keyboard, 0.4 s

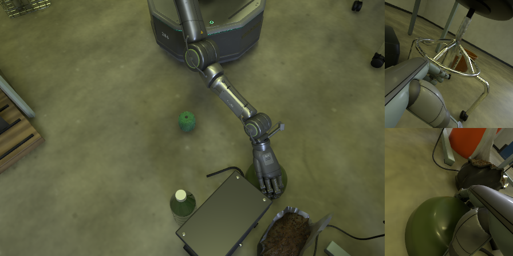R 245 1102 426, 1 100 -2, 33 -2 -94, 114, tips 18 -23 141, 25 137 141, 5 137 141, -15 132 140, -33 129 118. L 743 787 1324, 5 48 -88, -100 8 -1, 114, tips 18 13 147, 25 -124 148, 5 -124 149, -15 -125 145, -33 -123 122. Camera 1132, -4 86 51, 100 5 0

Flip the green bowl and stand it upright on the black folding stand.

R> r24 s1 k1 q1 j1 thumb 1 1 -1 index 0 1 0 middle 0 1 0 ring 0 -1 1
